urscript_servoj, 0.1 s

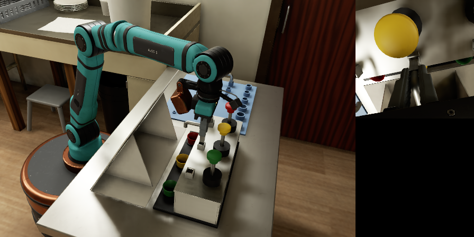R joints 56 17 70 -1 95 157, 477 -631 186, -3 2 -100, -55 -83 0, 13. Base. Camera 192 -1305 748, 23 78 -58, 96 -26 3
servoj([0.9845, 0.2913, 1.2214, -0.0137, 1.6553, 2.7409])
rq_move(225)
set_base([0.000, 0.000, 0.0000])

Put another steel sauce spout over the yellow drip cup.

servoj([0.9845, 0.2900, 1.2408, -0.0138, 1.6376, 2.7408])
rq_move(255)
set_base([0.000, 0.000, 0.0001])
